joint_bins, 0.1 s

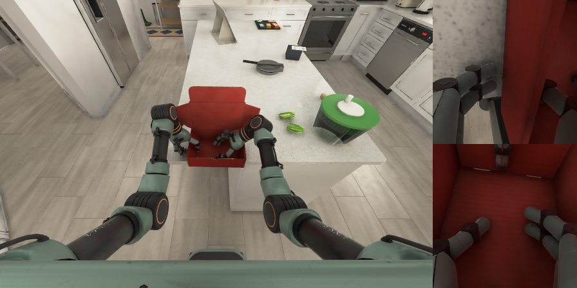R joints 28 -8 72 37 -94 0, 569 -8 21, 3 70 -71, 99 9 13, 44, tips 0 -28 144, 12 32 147, -12 34 146. L joints 30 -8 81 8 -110 96, 560 126 24, 0 -25 -97, -2 -97 25, 41, tips 0 40 146, 12 -18 146, -12 -18 146. Torso joints 790. Base. Head 0 52. Camera 127 0 631, 62 0 -79, 0 -100 0

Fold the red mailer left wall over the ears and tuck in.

128 128 128 128 128 128 99 128 128 128 128 128 128 128 128 128 128 128 128 128 128 128 73 128 129 128 128 129 128 128 129 128 128 128 128 128 128 128
